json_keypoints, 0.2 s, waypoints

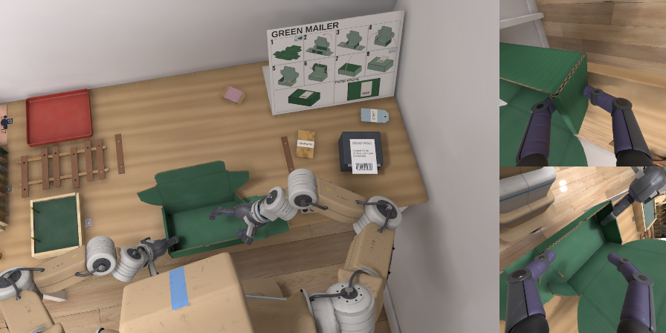R 323 -73 128, 7 60 -79, 48 68 56, 82, tips 0 -51 146, 0 48 147. L 332 108 32, 37 -34 -86, -1 93 -37, 6, tips 0 8 145, 0 -15 145. Base. Camera 9 -77 1438, 34 -7 -94, -18 -98 0
{"right": {"points": [314.7, -145.5, 223.1, 298.4, -107.5, 99.3, 347.9, -38.3, 156.4], "thumb": [0.0, -51.3, 146.5], "index": [0.0, 47.7, 146.5]}, "left": {"points": [288.0, 149.3, 135.3, 332.1, 120.5, 26.7, 332.4, 96.3, 36.4], "thumb": [0.0, 7.7, 144.6], "index": [0.0, -15.0, 145.2]}, "base": [0.0, 0.0, 0.000]}

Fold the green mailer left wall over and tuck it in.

{"right": {"points": [327.1, -118.7, 218.6, 322.2, -96.5, 90.3, 351.7, -15.1, 143.5], "thumb": [0.0, -49.3, 146.5]}, "left": {"points": [288.2, 149.6, 135.7, 332.2, 117.7, 28.2, 332.4, 99.2, 35.7], "thumb": [0.0, 0.4, 141.3], "index": [0.0, -4.0, 141.2]}}
